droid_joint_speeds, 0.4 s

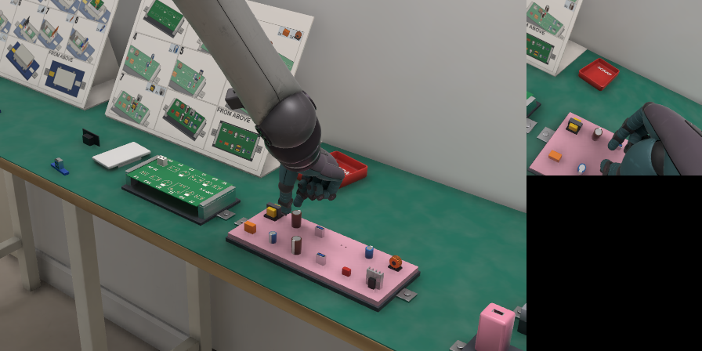R joints 4 67 10 84 -118 -31 79, 573 149 89, -22 15 -96, 65 76 -3, 5, tips 15 33 125, 16 61 125, 6 43 75, -10 41 66, -22 39 59. Torso joints 840. Camera 523 -934 726, 0 88 -48, 100 0 0

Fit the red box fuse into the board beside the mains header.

[0.09, 0.07, -0.11, -0.29, -0.09, -0.01, -0.16, 0.95, 0.000, 0.000, 0.000, 0.000, 0.000, 0.000, 0.000, 0.000, 0.000, 0.000, 0.000, 0.000, 0.000, 0.000, 0.000, 0.000]
